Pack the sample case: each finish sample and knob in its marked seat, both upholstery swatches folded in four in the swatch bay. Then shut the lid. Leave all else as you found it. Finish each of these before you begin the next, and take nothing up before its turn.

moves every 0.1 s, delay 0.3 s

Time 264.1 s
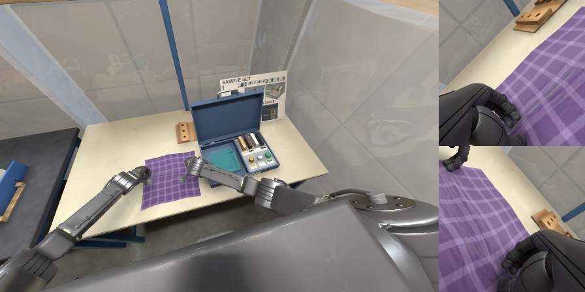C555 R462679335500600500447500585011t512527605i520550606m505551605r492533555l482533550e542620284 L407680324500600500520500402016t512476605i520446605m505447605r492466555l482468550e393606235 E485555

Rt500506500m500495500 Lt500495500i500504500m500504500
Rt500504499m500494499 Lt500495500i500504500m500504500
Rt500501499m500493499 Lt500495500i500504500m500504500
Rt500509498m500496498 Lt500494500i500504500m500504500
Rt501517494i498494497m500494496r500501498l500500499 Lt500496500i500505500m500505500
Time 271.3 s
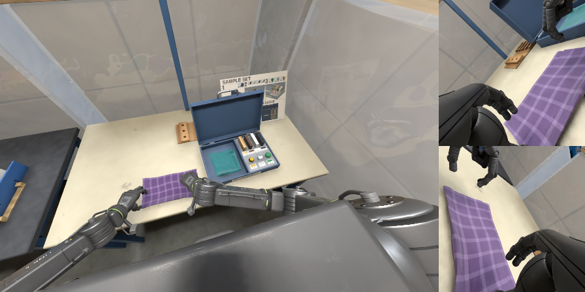C555 R465662308495598520421484559042t513512604i520566605m505566605r492534555l482533549e562622278 L418662291499598520487520403042t513488604i520433605m505433605r492467556l482467550e380586205 E485555

R489499518496483497500 L508498500497523502500
R489499518496484497500 L508498500497523502500
R489499518496484498500 L509499500497524502500
R490498517497484498500 L509499500497523502500
R491498515498486498500 L508499500497520502500
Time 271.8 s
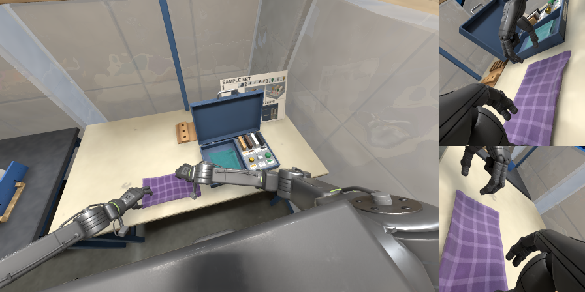C555 R460662316495599514408490537042t513512604i520566605m505566605r492534555l482533549e558615292 L421662291502599514453514413042t513488604i520433605m505433605r492467556l482467550e375578215 E485555

R492499512498488498500 L509498500497517501500
R491499509498489499500 L507499500497515502500
R487501506497488499500 L508500502497516503500e504487535
R483503504497487498500 L512502503497519504500e505502522
R476505499497485498500 L524504505496523502500e508514521
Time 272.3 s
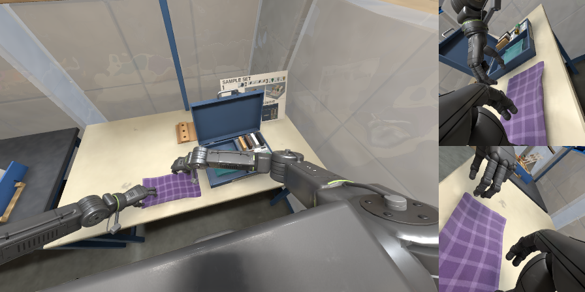C555 R455662323496600508401495516042t513512604i520566605m505566605r492534555l482533549e552606302 L425662291504599509427510432042t513488604i520433605m505433605r492467556l482467550e373569230 E485555

R471506495497484498500 L531506507497524501500e511515528
R469507492498485498500 L534508509497523501500e515516535
R471508491498486498500 L534508510497522502500e517515536
R477506492498489498500e462493494 L529506508497518502500
R484504493499492499500e471492497 L522504506498513502500
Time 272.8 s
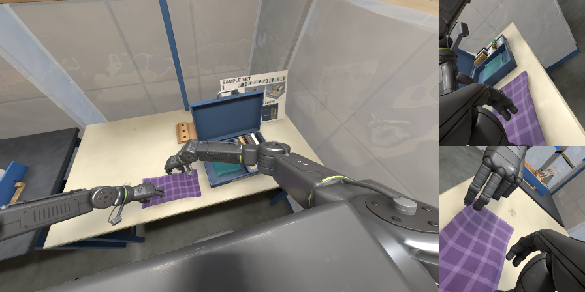C555 R447664324498600503400498496042t513512604i520566605m505566605r492534555l482533549e540602306 L431664293502600504411504455042t513488604i520433605m505433605r492467556l482467550e375568243 E485555

R491501495 L513502503499508501500
R496500497500498500500
L503500499500501500500
R501499499
hold
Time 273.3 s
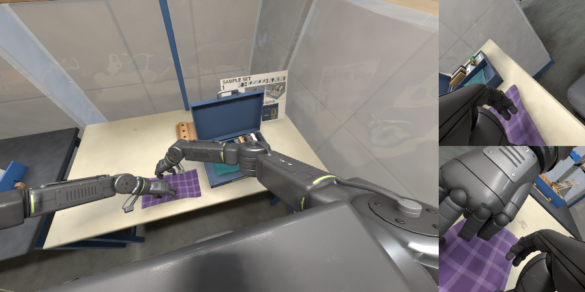C555 R437667321500600500402500480042t513512604i520566605m505566605r492534555l482533549e526599304 L442667296500600500402500479042t513488604i520433605m505433605r492467556l482467550e381573255 E485555

hold
hold
R501508502 L500507503
R500516506 L500516507
R500522508 L500522509
R500523508 L500524509
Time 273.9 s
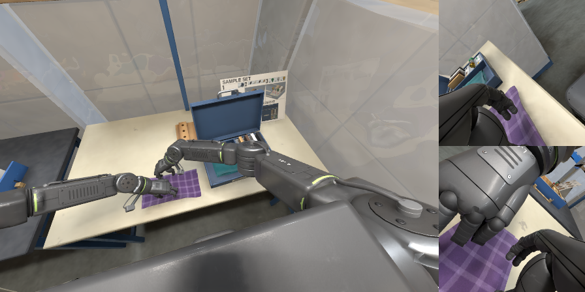C555 R437667321500600500402500480042t513512604i520566605m505566605r492534555l482533549e525598304 L442667297500600500402500480042t513488604i520433605m505433605r492467556l482467550e381573255 E485555

R501522505 L500521506
R501518502 L501518503
R501514500 L501515501
R501511499 L501512500
R501507499 L501508499
